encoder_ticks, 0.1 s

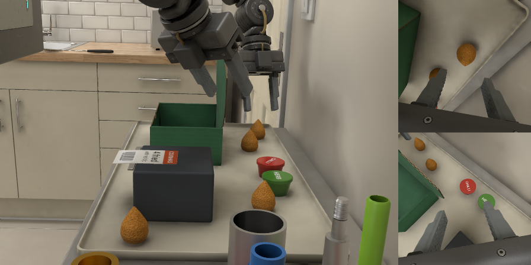R joints 103 53 -100 125 -53 -13 -75, 538 -216 1024, 47 40 -79, 78 -61 16, 56. L joints 104 14 -124 78 -39 22 87, 638 78 932, 9 -36 -93, 97 26 0, 54. Torso joints 726. Base. Camera 485 -919 1147, 2 96 -27, 100 -1 3
3225,2654,910,3474,1442,1902,1190,56,3228,2211,638,2934,1599,2299,3042,54,726,0,0,2048

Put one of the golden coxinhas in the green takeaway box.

3202,2638,914,3458,1435,1799,1407,53,3229,2211,640,2934,1599,2299,3044,54,726,0,0,2048
